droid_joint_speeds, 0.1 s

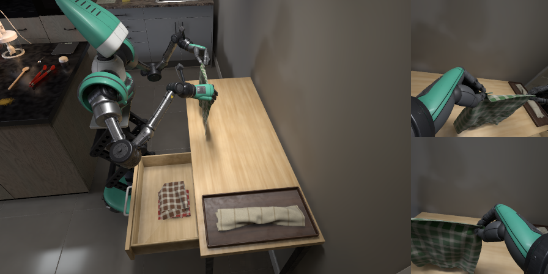R joints 42 66 -24 130 56 -60 73, 497 -167 1178, 31 56 -77, 95 -19 25, 0, tips 14 43 124, 17 54 126, 4 52 126, -13 47 121, -28 49 109. L joints 36 24 -7 123 53 -79 64, 497 81 1206, 12 -84 -53, -99 -11 -5, 0, tips 15 -38 124, 23 -50 126, 3 -48 125, -13 -47 122, -28 -49 110. Torso joints 317. Base. Camera 354 -1139 1863, 9 71 -70, 99 -12 0

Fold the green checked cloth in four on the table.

[0.14, 0.01, 0.00, 0.02, 0.03, -0.18, -0.08, 1.00, 0.000, 0.000, 0.000, 0.000, 0.000, 0.000, 0.000, 0.000, 0.000, 0.000, 0.000, 0.000, 0.000, 0.000, 0.000, -0.13, -0.04, 0.04, -0.04, 0.12, 0.11, -0.14, 1.00, 0.000, 0.000, 0.000, 0.000, 0.000, 0.000, 0.000, 0.000, 0.000, 0.000, 0.000, 0.000, 0.000, 0.000, 0.000, 0.000, 0.000, 0.000, 0.00]
